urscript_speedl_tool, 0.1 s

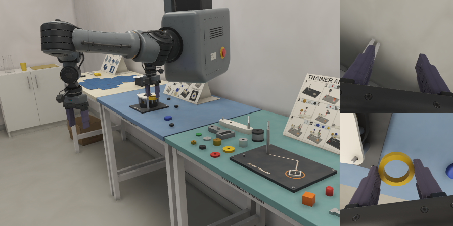R -136 494 1962, 0 100 0, 86 0 -51, 54. L -401 429 1316, 0 100 0, -86 0 51, 67. Base. Camera 601, -2 30 95, 100 7 0

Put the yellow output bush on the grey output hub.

speedl(in_tool([0.132, -0.147, -0.123, 0.00, 0.00, 0.00]), a=5) # right
rq_move(134) # right
speedl(in_tool([0.000, 0.000, 0.000, 0.00, 0.00, 0.00]), a=5) # left
rq_move(73) # left
set_base([0.000, 0.000, 0.00])
